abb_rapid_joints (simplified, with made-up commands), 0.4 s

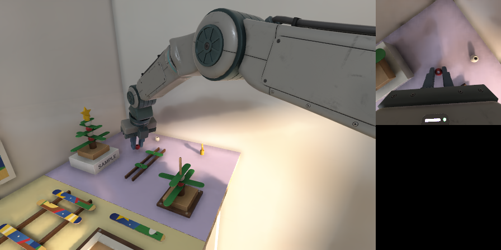R joints -9 74 4 47 -7 37 6, 828 146 26, 38 7 -92, 15 -99 -1, 18. Torso joints 559. Camera 167 274 392, 81 -42 -40, -46 -89 1
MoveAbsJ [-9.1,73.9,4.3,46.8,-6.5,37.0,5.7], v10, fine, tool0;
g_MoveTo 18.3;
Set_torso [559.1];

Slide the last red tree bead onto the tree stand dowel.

MoveAbsJ [-6.8,54.4,6.2,79.5,-7.5,23.9,2.1], v400, fine, tool0;
g_MoveTo 0.0;
